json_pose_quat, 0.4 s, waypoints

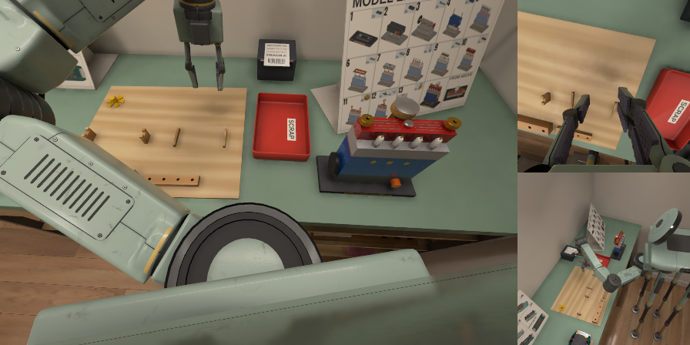R 668 51 127, -5 11 -99, 3 -99 -11, 46. Base. Head -8 61. Camera 221 -9 448, 48 -7 -88, -15 -99 0
{"arm": {"position": [0.668, 0.051, 0.127], "rotation": [0.054, -0.998, -0.016, 0.023], "gripper": 0.046}, "base": [0.000, 0.000, 0.000], "head": [-0.146, 1.068]}

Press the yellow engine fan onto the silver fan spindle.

{"arm": {"position": [0.695, 0.110, 0.110], "rotation": [0.163, -0.963, -0.212, 0.029]}}
